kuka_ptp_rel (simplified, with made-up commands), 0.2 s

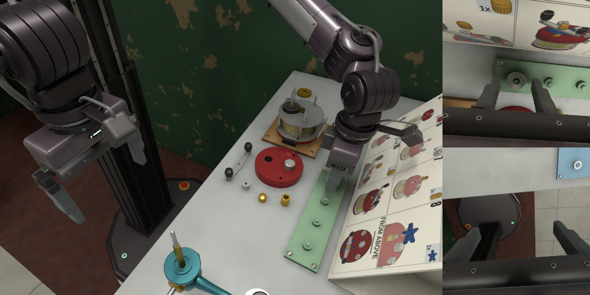R joints -49 -8 9 133 -14 -83 2, 209 -244 177, 0 0 -100, 0 -100 0, 110. L joints 21 -1 -26 52 -25 -69 50, 489 64 36, 0 0 -100, 2 -100 0, 46. Torso joints 916. Base. Camera 485 -369 489, -39 60 -70, 86 51 -3

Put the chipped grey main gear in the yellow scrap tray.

R: PTP_REL {A1 -0.07, A2 0.03, A3 -0.03, A4 0.04, A5 0.00, A6 0.04, A7 0.04}
L: PTP_REL {A1 -5.02, A2 1.17, A3 3.22, A4 9.93, A5 -1.58, A6 -5.48, A7 2.75}
L: GRIP(51.8)
